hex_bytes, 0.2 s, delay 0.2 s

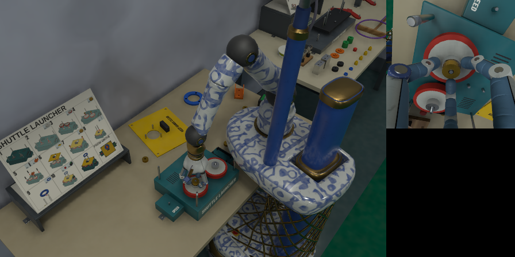R 10 1152 888, 0 100 0, -65 0 76, 37, tips 0 -26 147, 23 13 146, -22 13 146. Base. Camera 2022, 0 70 71, 100 0 0

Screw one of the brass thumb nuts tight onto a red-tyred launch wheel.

7F77FF8057FF7EE2A0BDF800800800800800800800800800800800800
